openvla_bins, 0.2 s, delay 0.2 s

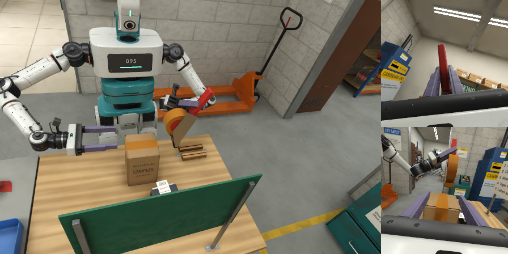R -313 42 945, 94 -4 35, 28 70 -66, 84. L 35 -84 909, 60 10 -80, -75 -27 -60, 22. Base. Camera 1793, 17 -72 -67

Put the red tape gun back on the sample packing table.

127 128 127 128 128 128 168 128 128 127 128 128 128 0 128 128 128
